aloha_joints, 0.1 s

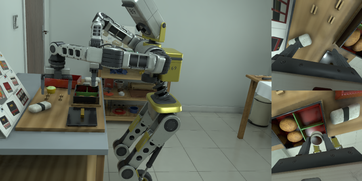R joints 120 8 -113 105 -64 68 90, 353 19 101, 0 -1 -100, -9 -100 1, 43. L joints 101 33 -100 77 -82 86 -37, 539 187 99, 4 0 -100, -98 -17 -4, 110. Torso joints 369. Base. Camera 439 1413 537, -22 -92 -32, -98 20 10
[1.756, 0.577, -1.754, 1.346, -1.431, 1.499, -0.643, 1.00, 2.090, 0.144, -1.970, 1.826, -1.114, 1.179, 1.576, 0.39, 0.369, 0.000, 0.000, 0.000]

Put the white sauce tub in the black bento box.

[1.733, 0.518, -1.757, 1.151, -1.416, 1.515, -0.526, 1.00, 2.077, 0.125, -1.961, 1.799, -1.116, 1.184, 1.540, 0.33, 0.369, 0.000, 0.000, 0.000]
